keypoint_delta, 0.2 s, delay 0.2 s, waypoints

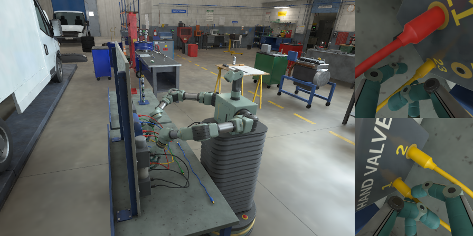R -264 874 1456, -46 86 -22, 84 50 21, 16, tips 0 28 102, 9 -2 133, -10 -2 133. L -170 872 1159, -47 87 -18, -84 -50 -23, 31, tips 0 -29 102, 19 -10 146, -18 -11 146. Base. Camera 973, 1 42 91, 100 -1 0

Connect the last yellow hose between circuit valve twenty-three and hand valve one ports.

R503499501504504501494498499t500500500i492501495m509500494 L500499501507503499500498497t500500500i500500500m500500500 B500500500
